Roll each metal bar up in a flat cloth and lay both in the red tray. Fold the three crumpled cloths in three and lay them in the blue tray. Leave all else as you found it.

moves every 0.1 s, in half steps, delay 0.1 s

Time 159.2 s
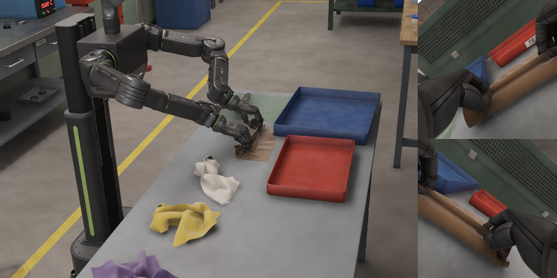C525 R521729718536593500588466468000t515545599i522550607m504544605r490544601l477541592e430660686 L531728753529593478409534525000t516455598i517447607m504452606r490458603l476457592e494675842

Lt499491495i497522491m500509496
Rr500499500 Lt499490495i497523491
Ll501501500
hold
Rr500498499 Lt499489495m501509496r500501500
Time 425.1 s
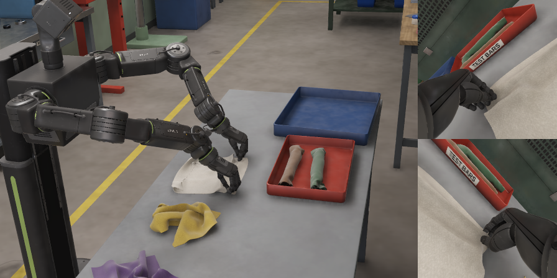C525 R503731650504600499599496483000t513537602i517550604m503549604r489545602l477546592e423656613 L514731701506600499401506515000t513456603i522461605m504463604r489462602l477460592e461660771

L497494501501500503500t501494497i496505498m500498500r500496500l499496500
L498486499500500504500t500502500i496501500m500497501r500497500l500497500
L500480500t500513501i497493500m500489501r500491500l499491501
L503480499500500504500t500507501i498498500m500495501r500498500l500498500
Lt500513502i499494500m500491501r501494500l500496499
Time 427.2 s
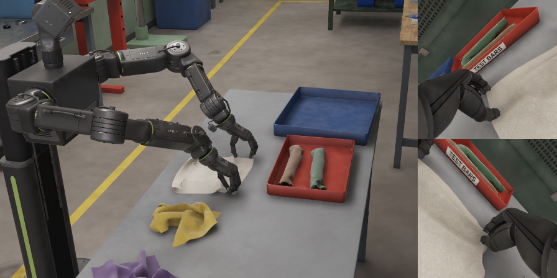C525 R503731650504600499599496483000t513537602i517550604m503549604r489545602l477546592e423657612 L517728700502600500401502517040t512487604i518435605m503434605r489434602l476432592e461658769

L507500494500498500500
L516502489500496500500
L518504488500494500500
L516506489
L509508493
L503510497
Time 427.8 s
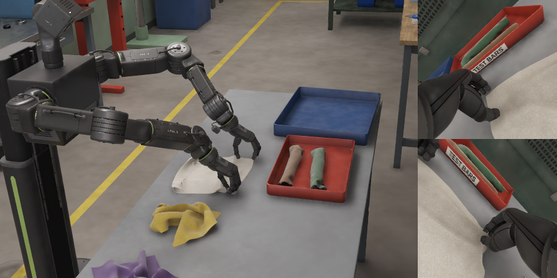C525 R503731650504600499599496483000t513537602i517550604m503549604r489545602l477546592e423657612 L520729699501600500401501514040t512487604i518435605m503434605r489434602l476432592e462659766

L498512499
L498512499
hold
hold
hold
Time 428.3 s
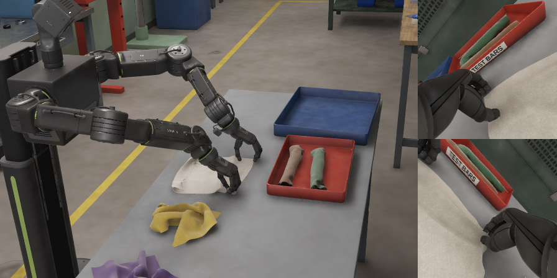C525 R503731650504600499599496483000t513537602i517550604m503549604r489545602l477546592e423657612 L521731699501600500401501514040t512487604i518435605m503434605r489434602l476432592e462660765

Lt501499500r500501500l500502500
Lm500501500l500501500
Lt501498500i500501500m500502500r500502500l500502500
Lt501494500i500502500m500501500r500505500l501505500
Lt501498500m500502500r500502500l501502500
Lt501496500m501500500r500504500l500504500
Lt501490499i500504500m500503500r500503500
Lt501498500i500501500m501500500r500501500l500501500
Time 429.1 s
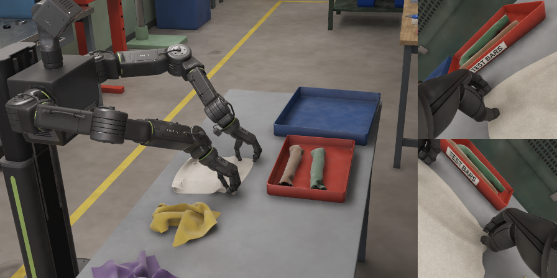C525 R503731650504600499599496483000t513537602i517550604m503549604r489545602l477546592e423657612 L521731698501600500401501514037t512486604i518437605m503436605r490438602l477437592e462660765

Lt501492499i500504500m500502500r500503500l500502500
L497504501t500499500i500501500r500499500l501500500
Lt501493499i500504500m500502500r500503500l500503500
Lt501488498i500506499m500503500l500503500
Lt501492499i500504500r500503500
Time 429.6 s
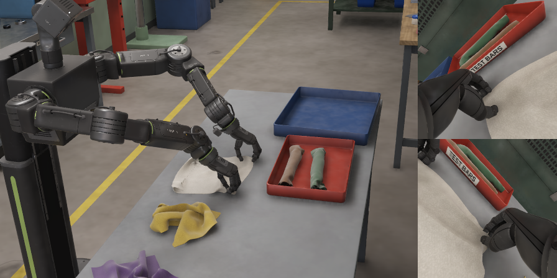C525 R503731650504600499599496483000t513537602i517550604m503549604r489545602l477546592e423657612 L520731698501600500401501514029t513480604i518440605m504438605r490441602l477439592e462660765

Lm500502500r500503500l500503500
L498502499t500500501i500501500m500502500r500504500l500503500
L498502499500498500500t500502501l500503500
Li499500500
Lt500504501i500499500r500499500l500499500
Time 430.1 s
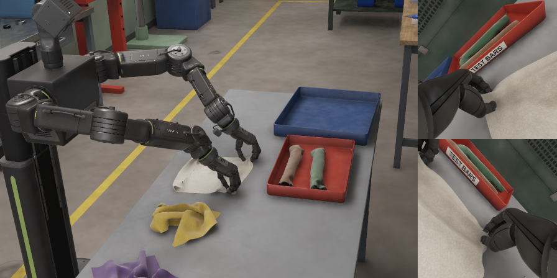C525 R503731650504600499599496483000t513537602i517550604m503549604r489545602l477546592e423657612 L521731698501600500401502514017t513473603i518445605m504442605r490446602l477444592e462660765

Lt500506501i500497500m500499500r500495500l500496500
Lt500508501i500496500m500498500r500493500l500494500
Lt500509502i500496501l500495500
Lt500509502
Li500500501m500500501r500500499l500499500
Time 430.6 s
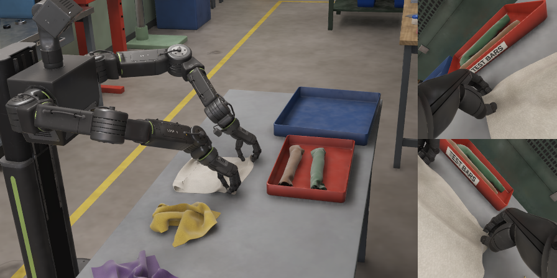C525 R503731650504600499599496483000t513537602i517550604m503549604r489545602l477546592e423657612 L521731698501600500401501513023t513476603i517441605m504441605r490440602l477439592e462660764

Lt500507501i500501500m500501500r500501500
Lt500504501i500502500m500502500r500502500l500501500
hold
Lr500501500
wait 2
Lt500499500i500503499r500504500l500505500
Lt501491498i500506499m500502500r500506500l500507500
Lt501484496i500509498m500504499
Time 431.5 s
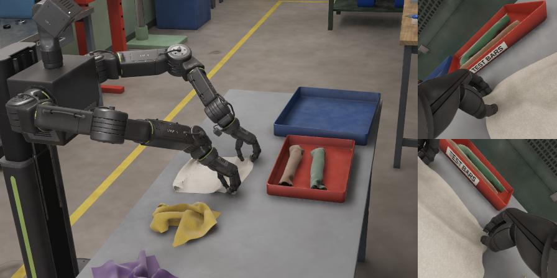C525 R503731650504600499599496483000t513537602i517550604m503549604r489545602l477546592e423657612 L521731698501600500401501513023t513478604i517443605m504442605r490443602l476442592e462660764

Lt501483495i500509498m500505499
Lt501488496i500507498m500504499r500503500l501502500
Lm500503499r500503500l500503500
L496500500t500500501i500502500m500502500r500503500
Lt500503502i500501501m500501501r500503500l500503500
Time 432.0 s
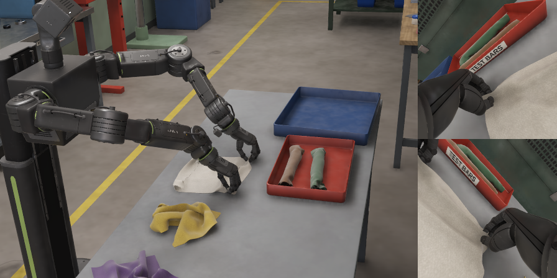C525 R503731650504600499599496483000t513537602i517550604m503549604r489545602l477546592e423657612 L521731698501600500401501513002t514464600i517451604m504448604r490449602l477448592e462660764

Lt500499501i500503500
Lt500499500m500501500r500502500l500502500
Lm500502500r500502500l500502500
Lt500501501i500502500r500502500l500502500
Lt500497499i500504499m500502500
Lt501491497i500507498m500503499r500502500l500502500
Lt501489496i500508498m500504499
Li499508497
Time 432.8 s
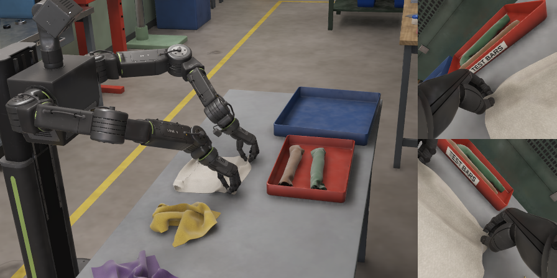C525 R503731650504600499599496483000t513537602i517550604m503549604r489545602l477546592e423657612 L521731698502600500401502513001t514465602i518452605m504450604r490454602l477452592e462660765

Lm500503499r500501500l500501500
L496502498501500498500t501489495i499509497m500503499r500502500l500502500
L497502501
hold
hold
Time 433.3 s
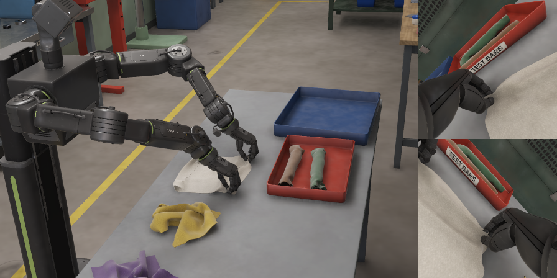C525 R503731650504600499599496483000t513537602i517550604m503549604r489545602l477546592e423657612 L520731698502600500401502513000t513464602i517452605m504453604r490456602l476455592e462660765

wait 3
R495488502 L493490501500502500500
R490476502501500498500 L490478502499504497500
R489464504 L488464503i499510496
R488456503499500497500 L485458504500504496500
R488454503e495472496 L484454506
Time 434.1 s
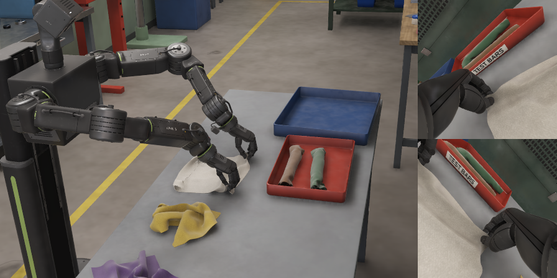C525 R502727650504600499599496483000t513537602i517550604m503549604r489545602l477546592e422655611 L519728699504600499401504515000t513464602i517452605m504454604r490457602l476455592e462659767

R488452503e493468495 L487452505500504496500e494474515
R489452504499502497500e493468497 L487450505500504496500e495474517
R489450506500502496500 L487450505500504496500e493470517
R489448506499502493500 L487448505498504495500
R489446506499502493500 L487446505498504495500
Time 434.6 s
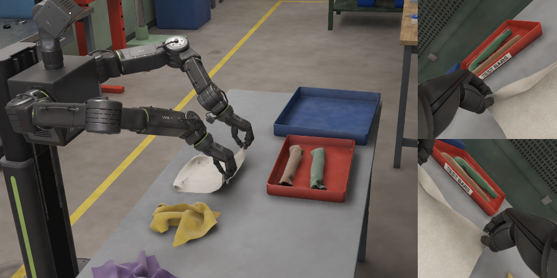C525 R501718651507600499598493483000t513537602i517550604m503549604r489545602l477546592e420648610 L517718700507600499402507517000t513464602i517452605m503454604r490457602l476455592e461654771

R489442506499504493500 L487442505499504493500
R489442504498504495500 L486442507499504493500
R489440506498504495500 L488440508
R489438506499502493500e491466500 L486440507498504495500
R489436506499502493500e489464500 L489436506499504493500
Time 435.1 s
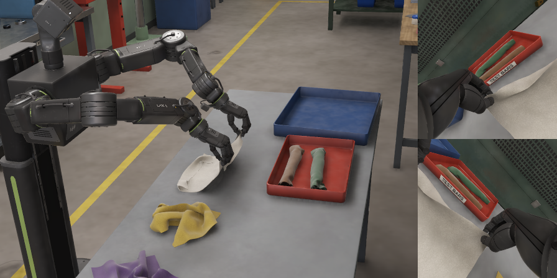C525 R499706652511599497597489480000t513537602i517550604m503549604r489545602l477546592e418642608 L515706701511599497403512520000t513464602i517452605m503454604r490457602l476455592e458649776

R489436506499504493500e488464502 L489434506
R491434507e488466502 L489432506499502493500
R491432507498504495500e489466504 L488432508499502493500
R491430507499502493500e488466503 L488430508499504493500
R491428507499504493500 L488428508
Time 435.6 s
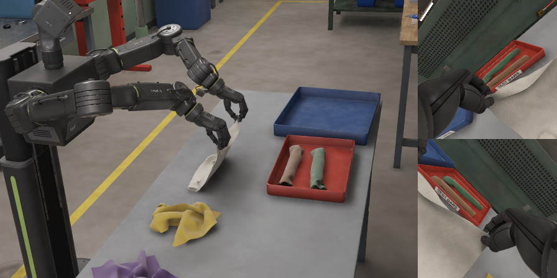C525 R498693654516599496596484478000t513537602i517550604m503549604r489545602l477546592e415635608 L513693703516599496404516522000t513464602i517452605m503454604r490457602l476455592e456644780

R491426507499504493500 L488426508498504495500
R492424508 L488424508499504493500e486472513
R492422508498504495500 L490422509499504493500e484468513
R492420508499504493500 L490420509499504493500
R491418507499504493500 L490418509
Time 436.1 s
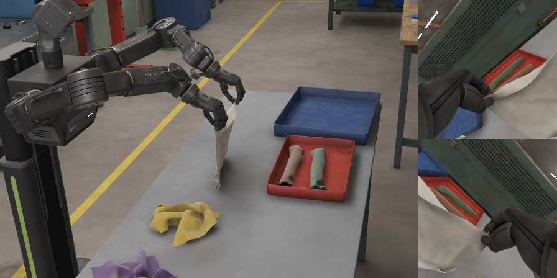C525 R496678655520598494595480476000t513537602i517550604m503549604r489545602l477546592e413628609 L512678705520598494405521524000t513464602i517452605m503454604r490457602l476455592e452639783

R492416508499502493500 L490416509499502493500
R492414508499502493500e486464513 L490414509499502493500
R492418508499502493500e487464516 L490416509499504493500
R493440506 L491438507
R494466504
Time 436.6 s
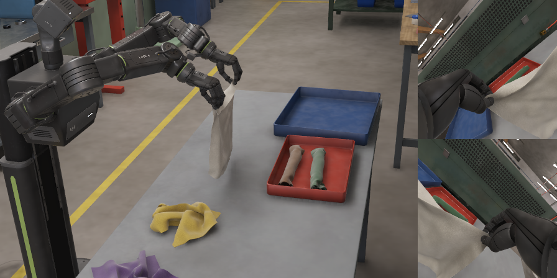C525 R496661657524597493593475474000t513537602i517550604m503549604r489545602l477546592e409620611 L510661706524597493407525526000t513464602i517452605m503454604r490457602l476455592e449634786

hold
hold
hold
hold
hold
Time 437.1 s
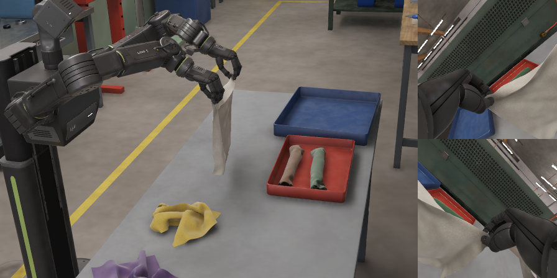C525 R495658657525597493593474474000t513537602i517550604m503549604r489545602l477546592e408619612 L510659707525597493407526527000t513464602i517452605m503454604r490457602l476455592e448633786

hold
hold
hold
hold
hold
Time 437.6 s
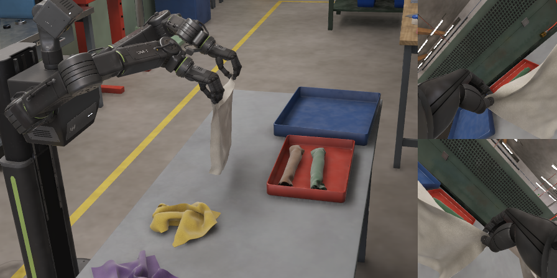C525 R495658657525597493593474474000t513537602i517550604m503549604r489545602l477546592e408618612 L510659707525597493407526527000t513464602i517452605m503454604r490457602l476455592e448633786

hold
hold
hold
hold
hold
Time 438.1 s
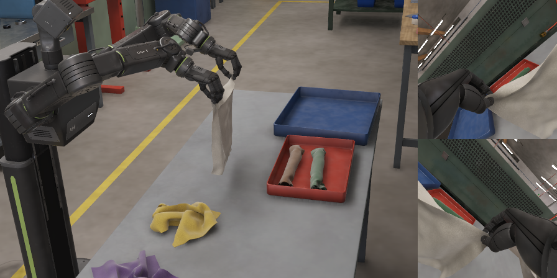C525 R495658657525597493593474474000t513537602i517550604m503549604r489545602l477546592e408618612 L510659707525597493407526527000t513464602i517452605m503454604r490457602l476455592e448633786

hold
hold
B501501500
B503505500
B506512501
L501500503 B510521501
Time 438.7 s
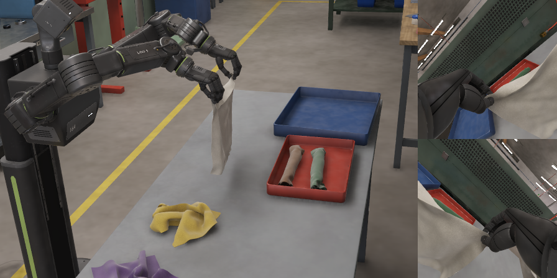C525 R496658657525597493593474474000t513537602i517550604m503549604r489545602l477546592e409619612 L510658707525597493407526527000t513464602i517452605m503454604r490457602l476455592e449633787

B515528501
B519535501
B521541502
B524546502
B527551502
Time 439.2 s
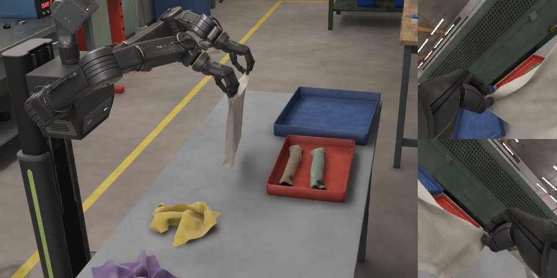C525 R509658670525597493593474475000t513537602i517550604m503549604r489545602l477546592e422619625 L523659720525597493407526526000t513464602i517452605m503454604r490457602l476455592e461633800

B529556502
B531559503
B532561503
B533563503
B533564503
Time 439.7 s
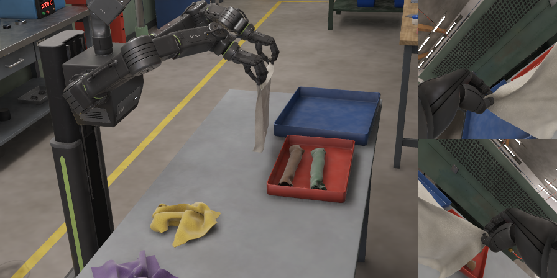C525 R533658696525597494593474476000t513537602i517550604m503549604r489545602l477546592e447619649 L547659746525597493407526525000t513464602i517452605m503454604r490457602l476455592e485633824

B534564503
B533563502
B532560502
B530557503
B528554503
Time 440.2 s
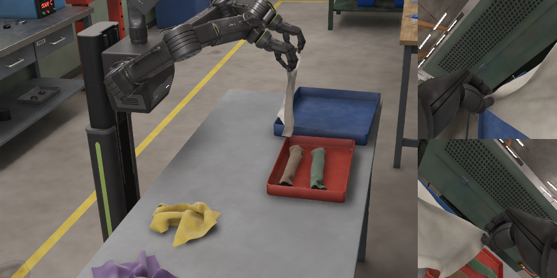C525 R561658724525597494594474476000t513537602i517550604m503549604r489545602l477546592e475618676 L574659774525597493407526524000t513464602i517452605m503454604r490457602l476455592e511633852

B525549502
B523543502
B520537502
B516531501
B512524501
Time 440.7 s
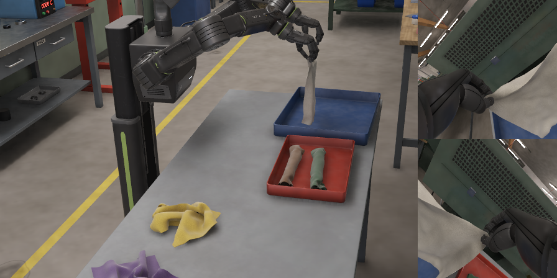C525 R581658746525597494594474477000t513537602i517550604m503549604r489545602l477546592e495618697 L594659796525597493406526524000t513464602i517452605m503454604r490457602l476455592e530632873

B508516501
B505509500
hold
hold
hold
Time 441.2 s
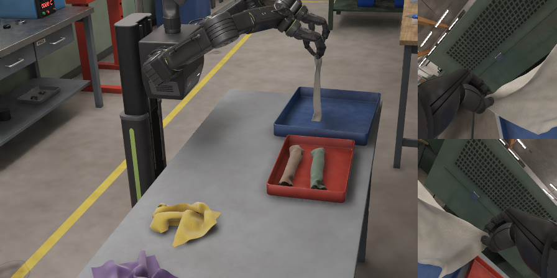C525 R587658752525597494594474477000t513537602i517550604m503549604r489545602l477546592e501618703 L600658802525597493406526523000t513464602i517452605m503454604r490457602l476455592e536632879

hold
hold
hold
hold
hold
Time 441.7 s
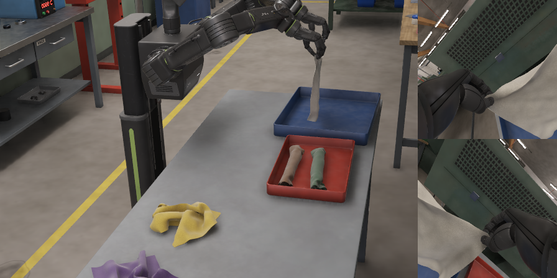C525 R587658752525597494594474477000t513537602i517550604m503549604r489545602l477546592e502618703 L600659802525597494406526523000t513464602i517452605m503454604r490457602l476455592e536633879

hold
hold
hold
hold
hold
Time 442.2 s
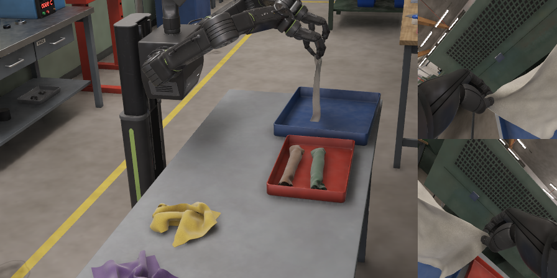C525 R587658752525597494594474477000t513537602i517550604m503549604r489545602l477546592e502618703 L600659802525597494406526523000t513464602i517452605m503454604r490457602l476455592e536633879

hold
hold
hold
hold
hold
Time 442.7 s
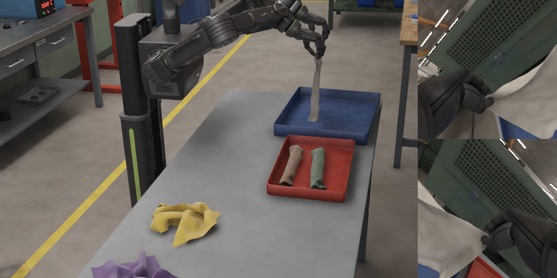C525 R587658752525597494594474477000t513537602i517550604m503549604r489545602l477546592e502618703 L600659802525597494406526523000t513464602i517452605m503454604r490457602l476455592e536633879

hold
hold
hold
hold
hold
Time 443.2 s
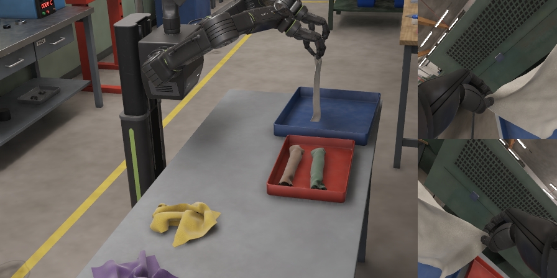C525 R587658752525597494594474477000t513537602i517550604m503549604r489545602l477546592e502618703 L600659802525597494406526523000t513464602i517452605m503454604r490457602l476455592e536633879

hold
hold
hold
hold
hold
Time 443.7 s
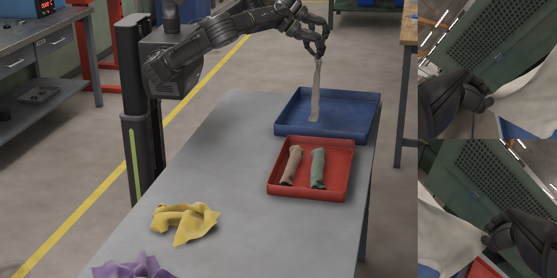C525 R587658752525597494594474477000t513537602i517550604m503549604r489545602l477546592e502618703 L600659802525597494406526523000t513464602i517452605m503454604r490457602l476455592e536633879

hold
R480498506501502503500 L484498506501502503500
R461500514501504503500 L471500511501504503500
R447500521502506505500e484476506 L461500516502506505500
R443500521502506505500e479464513 L458500517502506505500
R446502520501506507500e476456520 L460502517502506505500
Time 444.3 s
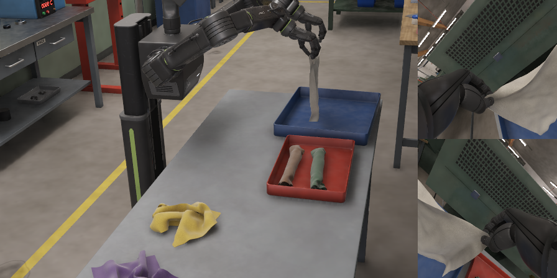C525 R581658754523597494594476475000t513537602i517550604m503549604r489545602l477546592e500617703 L596659804523597494406524526000t513464602i517452605m503454604r490457602l476455592e534633881

R448502519501506507500e475456522 L463502515502506505500
R453504517501506507500e480464522 L466504514502506505500
R456506516501506507500e480468522 L467504512501506507500
R461506514502506505500e482472521 L469504511501506507500
R464506513502508505500e485476520 L472504510503506508500
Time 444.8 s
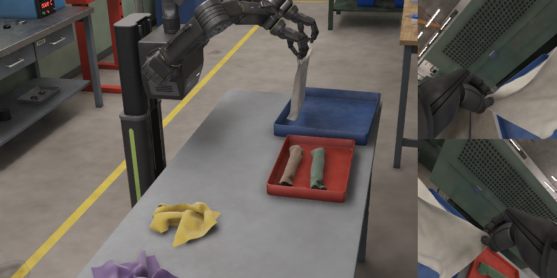C525 R572660758519598494594480471000t513537602i517550604m503549604r489545602l477546592e495609707 L589660807519598494407520530000t513464602i517452605m503454604r490457602l476455592e531634886

R467506510501508507500e491484516 L474506509504506506500
R473508508501506507500e496490514 L479508508504506506500
R478508506501506507500e497490512 L482508505502506505500
R481510505502506505500e496490514 L483508504502504505500
R483512504502504505500e500494511 L486510503502504505500
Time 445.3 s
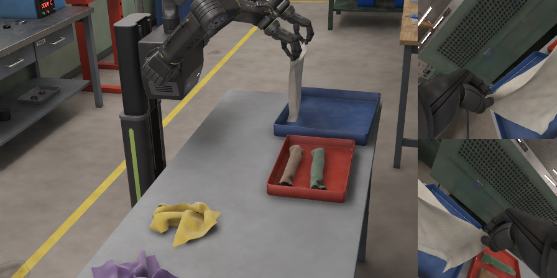C525 R566661760515599495593485466000t513537602i517550604m503549604r489545602l477546592e493605710 L584661809515599495407516534000t513464602i517452605m503454604r490457602l476455592e529635889

R486516503502502505500 L488514502502502505500
R488520502 L491518500
R491524500500500504500 L491524500500500504500
R494526499502500505500 L491526500502500505500
R496528500 L494528499
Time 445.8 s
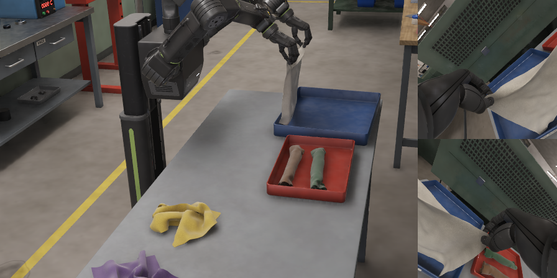C525 R564665761511599495593488465000t513537602i517550604m503549604r489545602l477546592e493604711 L582665809511599495407512535000t513464602i517452605m503454604r490457602l476455592e529637890

R496528498 L496528498
R499528497 L499528497
R502528496 L503528497
R506528496 L506528496
R511528494 L511528494
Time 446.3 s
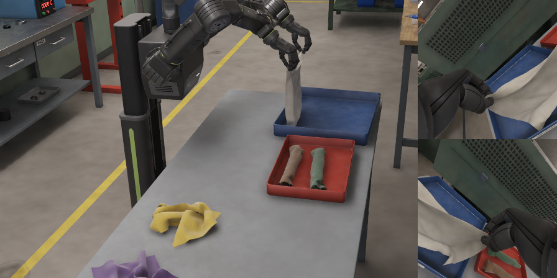C525 R564671761510599496593490465000t513537602i517550604m503549604r489545602l477546592e495606711 L583671809510599496407511535000t513464602i517452605m503454604r490457602l476455592e529639890

R517528492 L517528492
R522530490502500501500e517516505 L521528492500500500500
R524530491 L524530491
R526530490 L526530490e514500482
R529530489500500500500e528534495 L531532489502500501500e518500479
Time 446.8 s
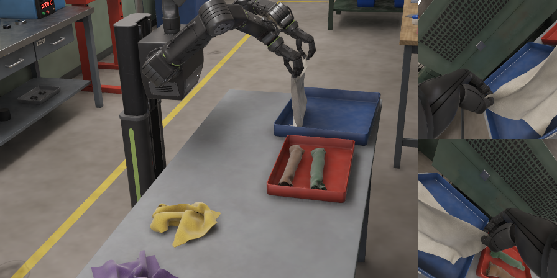C525 R569678759509600497593490465000t513537602i517550604m503549604r489545602l477546592e499609712 L587678808509599496407510535000t513464602i517452605m503454604r490457602l476455592e532641888

R534532486e533546488 L534532486
R538532484e533548488 L538532484
R542534483 L542532483500500500500
R545534482500500500500e531548494 L545532482
R547534483e534556493 L547534483
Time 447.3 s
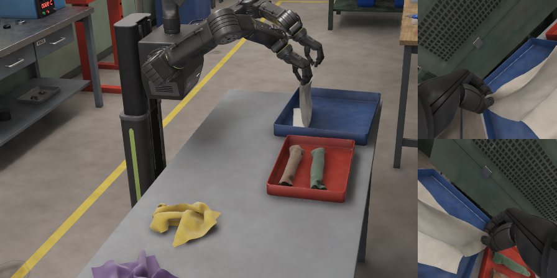C525 R577684757508600497593491465000t513537602i517550604m503549604r489545602l477546592e504617711 L595685805508600497407509536000t513464602i517452605m503454604r490457602l476455592e535641884

R547534481 L547534483
R535524485 L534524486
hold
R503502497
hold
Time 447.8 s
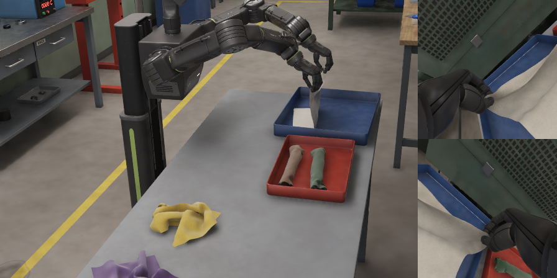C525 R584690754508600497593491465000t513537602i517550604m503549604r489545602l477546592e509625710 L603690803508600497407509536000t513464602i517452605m503454604r490457602l476455592e540643879

hold
hold
hold
hold
hold
R496498498
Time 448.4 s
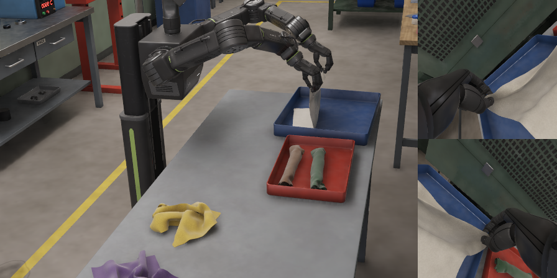C525 R584690754508600496593491465000t513537602i517550604m503549604r489545602l477546592e509625710 L603690803509600497407509536000t513464602i517452605m503454604r490457602l476455592e540643879

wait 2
R509498495499500497500 L509490495499500497500
R521498492498500495500 L521482492498500495500
R532498488497500492500 L532476488497500492500
R534498486498500490500 L534476486496500489500
R534498486496500489500e512530497 L534476486496500489500
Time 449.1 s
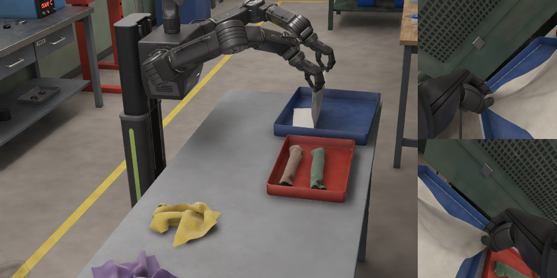C525 R587690753510599496593489465000t513537602i517550604m503549604r489545602l477546592e510626710 L606688802511599496407511535000t513464602i517452605m503454604r490457602l476455592e540643877

R533498488497500488500 L534478486496500489500
R532498486497500488500 L533482488496500489500
R532498486496500489500 L532486488496500489500
R532498488496500489500 L530490487496500489500
R531498489498500490500 L529494489498500490500
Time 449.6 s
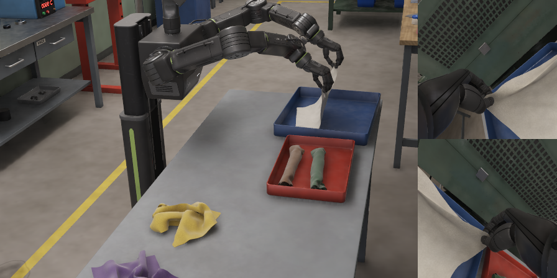C525 R595690751518598493592481465000t513537602i517550604m503549604r489545602l477546592e512631710 L613684799517598493408519535000t513464602i517452605m503454604r490457602l476455592e542643874

R529500489498500490500 L529498489498500490500
R527500488497500492500 L529498489498500490500e511504479
R527500488497500492500 L529498489498500490500e510498478
R527498488497500492500 L526498490497498492500e509502480
R526498490498500490500 L526498490497498492500e511508479
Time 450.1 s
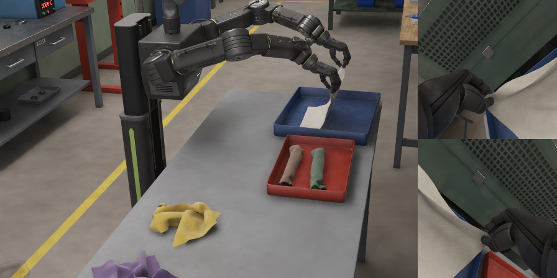C525 R602690749523597491591475466000t513537602i517550604m503549604r489545602l477546592e514633712 L620684797523597491410525535000t513464602i517452605m503454604r490457602l476455592e544644871

R526498490498500490500 L524498489497500492500e511510481
R526498490498500490500 L526498490497500492500e507508483
R524500491497500492500 L524500491497500492500e507506483
R524498491497500492500e511528505 L524500491498500490500
R521498492497500492500e510530502 L521498492498500490500
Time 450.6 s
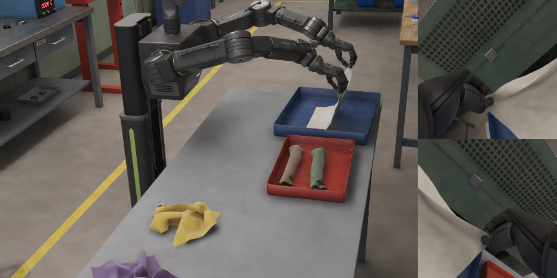C525 R608690747529595489589469466000t513537602i517550604m503549605r489545602l477546592e516636714 L626684795528595489411530534000t513464602i517452605m503454604r490457602l476455592e546645867

R514500493 L514498493
hold
hold
L498498499498500499500
hold
